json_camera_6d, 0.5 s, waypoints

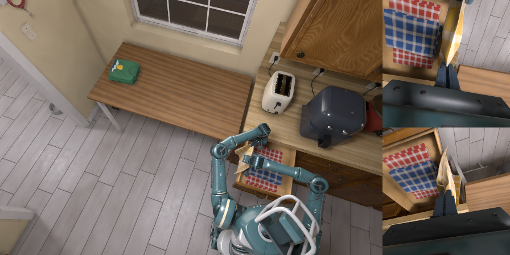R 372 215 1309, 8 15 99, -93 -33 13, 3. L 413 118 1377, -5 51 86, -94 -32 13, 4. Base. Camera 2278, 2 -42 -91
{"right": {"position": [0.372, 0.215, 1.309], "rotation": [-0.345, 0.932, -0.109, -0.935, -0.332, 0.126], "gripper": 0.003}, "left": {"position": [0.413, 0.118, 1.377], "rotation": [-0.344, 0.797, -0.497, -0.938, -0.322, 0.132], "gripper": 0.004}, "base": [0.000, 0.000, 0.000]}

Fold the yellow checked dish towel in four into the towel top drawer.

{"right": {"position": [0.372, 0.215, 1.309], "rotation": [-0.345, 0.932, -0.110, -0.935, -0.331, 0.126], "gripper": 0.006}, "left": {"position": [0.413, 0.118, 1.377], "rotation": [-0.344, 0.797, -0.497, -0.937, -0.322, 0.132], "gripper": 0.006}, "base": [0.010, -0.071, 0.002]}
